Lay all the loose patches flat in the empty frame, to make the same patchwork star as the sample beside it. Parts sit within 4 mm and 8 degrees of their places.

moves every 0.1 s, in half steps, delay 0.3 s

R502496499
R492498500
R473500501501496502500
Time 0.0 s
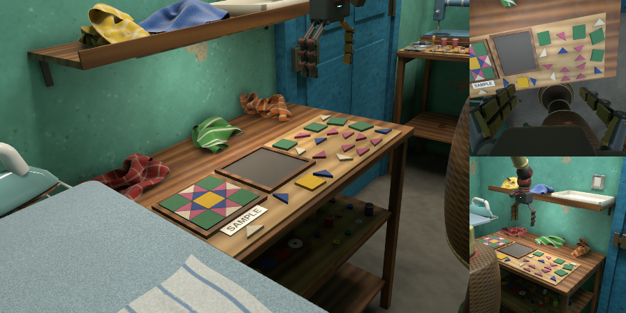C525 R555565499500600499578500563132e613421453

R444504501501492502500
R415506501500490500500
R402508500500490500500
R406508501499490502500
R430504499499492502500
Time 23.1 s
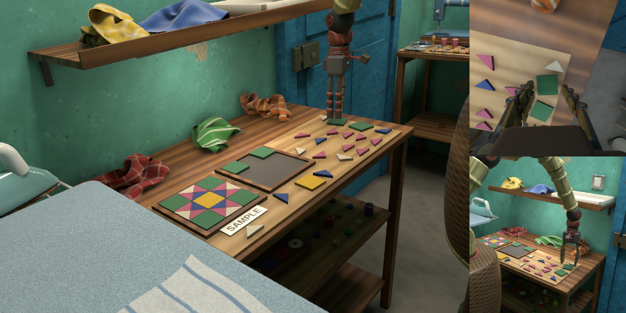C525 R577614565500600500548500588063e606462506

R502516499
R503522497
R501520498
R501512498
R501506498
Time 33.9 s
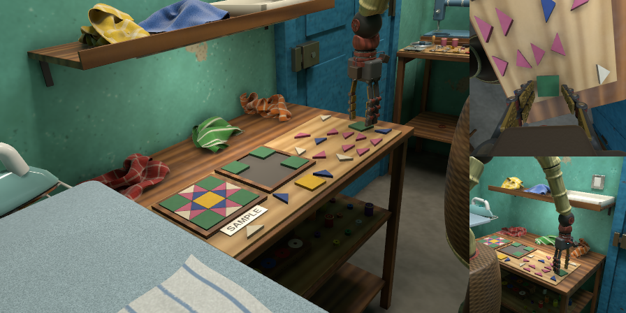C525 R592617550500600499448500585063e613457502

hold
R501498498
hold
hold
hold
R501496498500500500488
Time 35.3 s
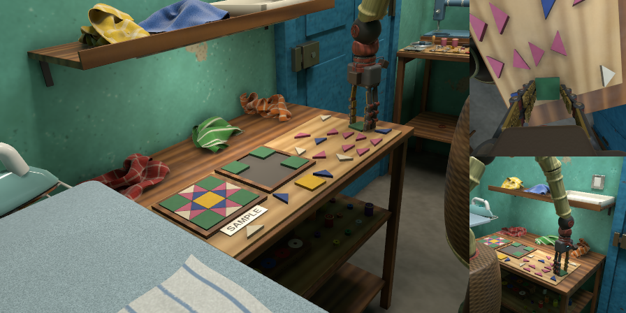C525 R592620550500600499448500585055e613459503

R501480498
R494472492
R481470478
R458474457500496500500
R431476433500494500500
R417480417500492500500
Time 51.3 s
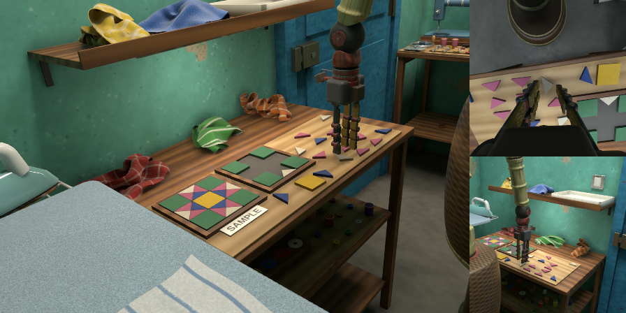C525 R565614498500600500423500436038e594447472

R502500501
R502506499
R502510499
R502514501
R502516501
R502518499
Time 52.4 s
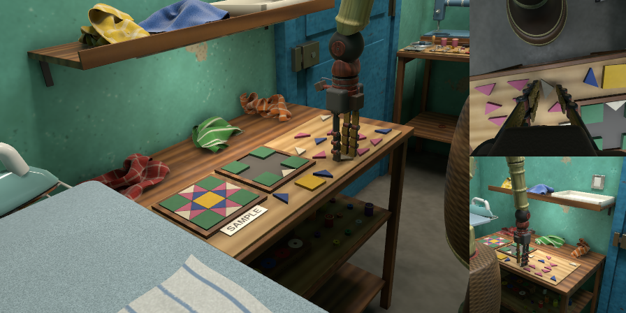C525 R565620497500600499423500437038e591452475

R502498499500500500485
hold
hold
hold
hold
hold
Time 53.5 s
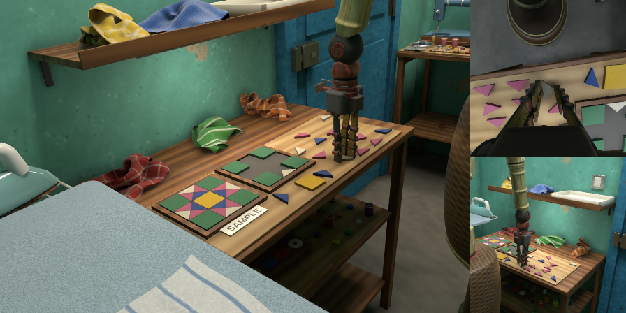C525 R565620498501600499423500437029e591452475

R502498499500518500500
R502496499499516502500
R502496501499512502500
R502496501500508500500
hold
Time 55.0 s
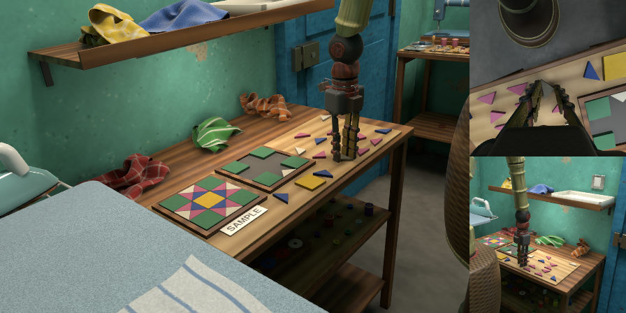C525 R565620498501600499414500450035e591452475

hold
R502494499
hold
hold
R502496501
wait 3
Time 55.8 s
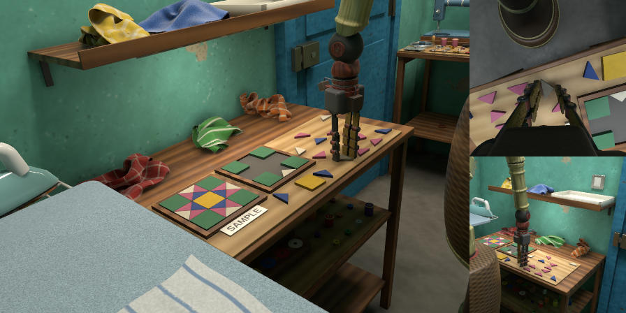C525 R565620498501600499414500450035e591451475

R502498499500492500500
R501498498500484500500
R501496498500482500500
R500496500500486500500
R502496501499492502500
R502498499
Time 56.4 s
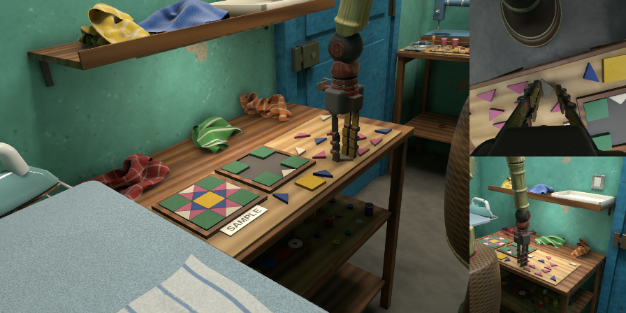C525 R565620497501600499418500443035e591451475

hold
hold
hold
R502496501500500500488
hold
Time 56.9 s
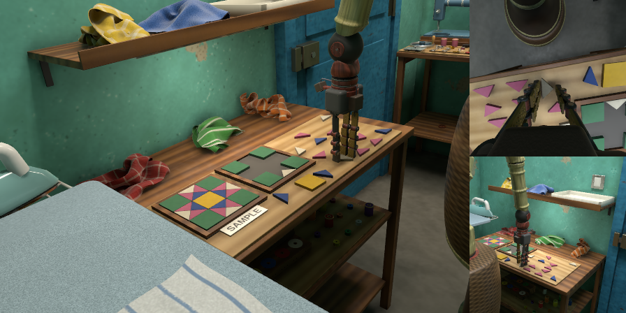C525 R564620497500600499421500439035e591451475

hold
hold
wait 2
R502498499502500501494
hold
R502492499500500500500
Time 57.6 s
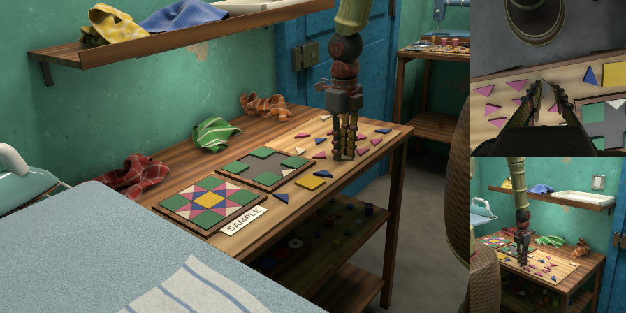C525 R564619497500600499421500439026e591451475

R502482499
R493472502
R478466504500498500500
R449468511500494500500
R419472517500490500500
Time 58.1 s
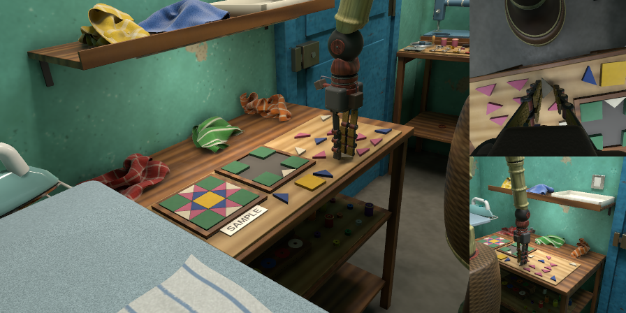C525 R564617497500600500421500439026e592449473

R398478524500488500500
R396488523500488500500
R403498521499490502500
R412504519499492502500
R429504516499492502500
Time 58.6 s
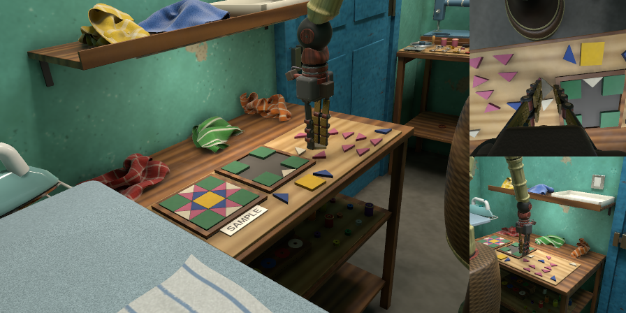C525 R541611503501600500427501432026e584451471

R456504510
R478502504501498504500
hold
hold
R502496501500500500500
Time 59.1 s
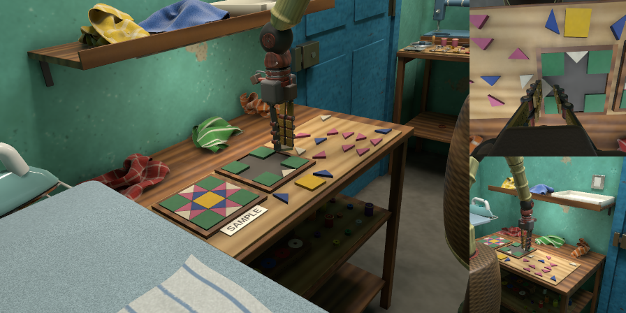C525 R524613506501600499430500428026e576458473

hold
hold
hold
hold
R504504499500498500500
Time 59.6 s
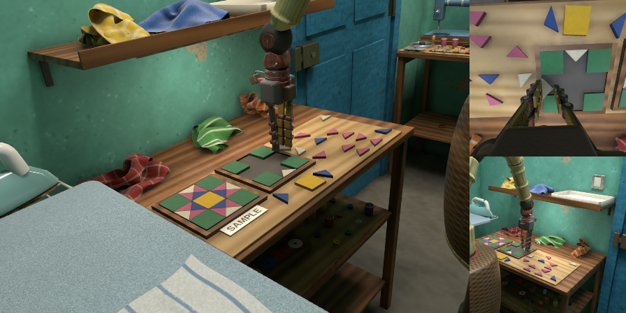C525 R524613507500600499431500428026e576458473

R504512499
R502516499500498500500
R502516501
R502512501
R504506499
R504500499
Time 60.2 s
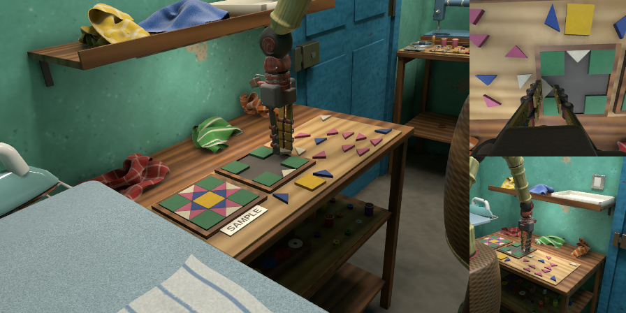C525 R524616506501600499432500427026e574461474

R504498501
R504496501
hold
hold
hold
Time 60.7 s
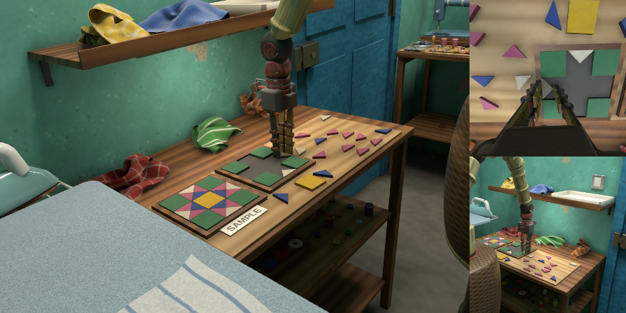C525 R525618507501600499432500427026e574462474

hold
R502496501500500500510
R502496501500500500509
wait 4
R502490499
R502480499
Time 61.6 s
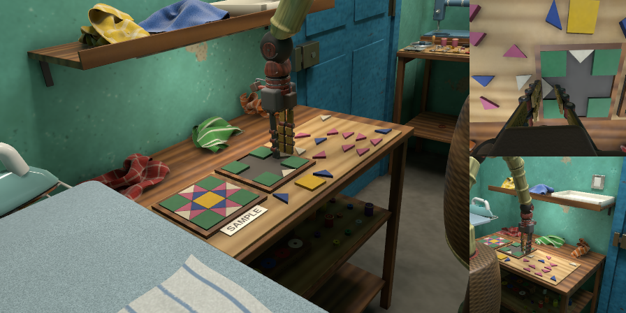C525 R525618507501600499432500427035e574462474

R508476508500506500500
R518478524500516500500
R534482549499532502500
R551482578499550502500
R561484596500560500500
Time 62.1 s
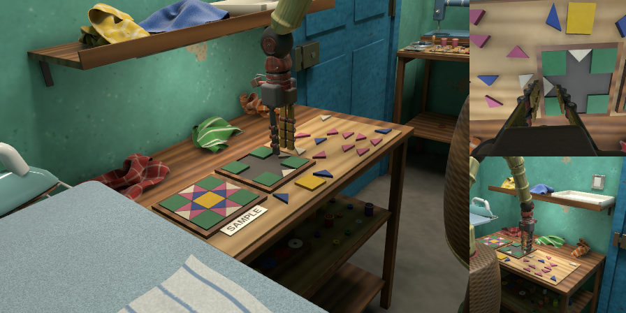C525 R526614509501600499428500431035e576459474

R562486598501562498500
R562490596501564498500
R562490598502564501500
R562492598502564501500
R562496598501564498500
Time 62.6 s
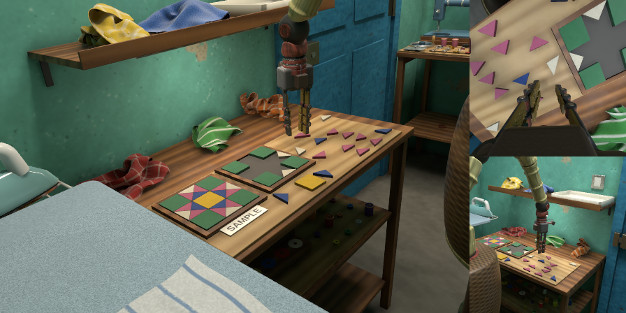C525 R541611533500600499402500478035e587459487

R562502598501564498500
R562506598502564499500
R562506592502560501500
R556506584503554503500
R544504566503544503500
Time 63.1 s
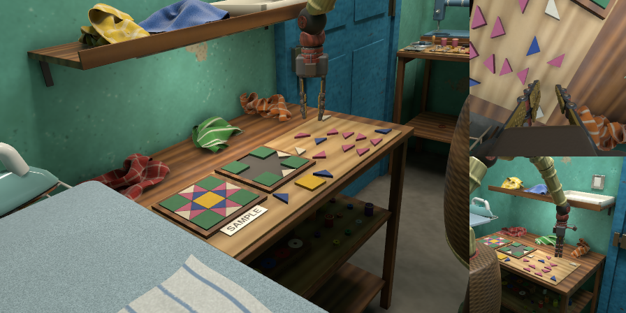C525 R558612560500600499408500539035e597464502

R528502541504528501500
R515500521502514499500
R505498505502506499500
hold
hold
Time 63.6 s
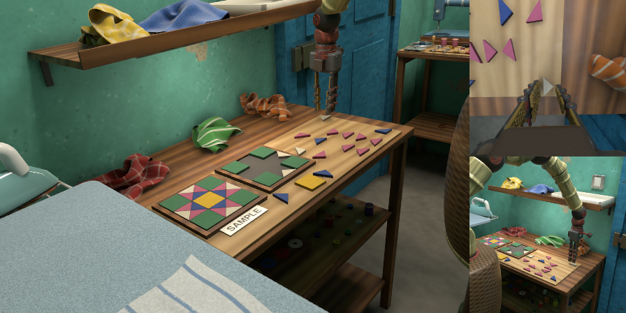C525 R568614576498600500427499568035e603469509

hold
hold
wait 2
R499496496
hold
hold
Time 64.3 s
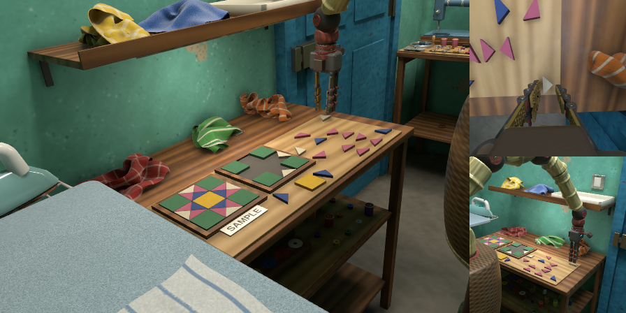C525 R568614576499600501427498569035e603469509

hold
R501506498498500499500
R500516500497500497500
R500522500
R498520499
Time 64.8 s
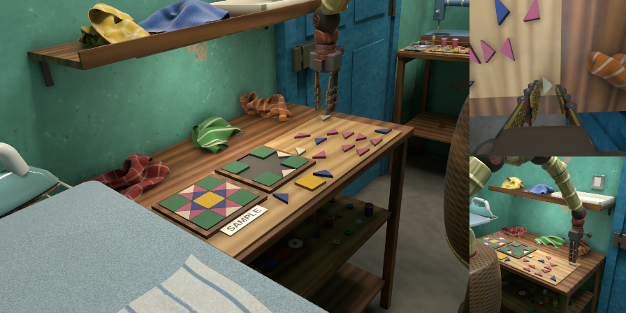C525 R568614576499600500427499569035e603469510

R501512498
R501506496
hold
R501498498
hold
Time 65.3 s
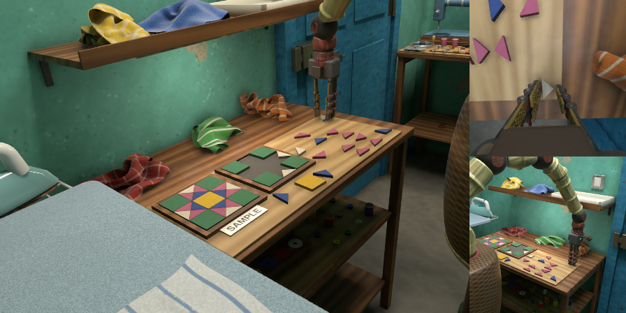C525 R568619576500600499427500568035e602473511

hold
Re492506514
hold
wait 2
R501496498500500500487
hold
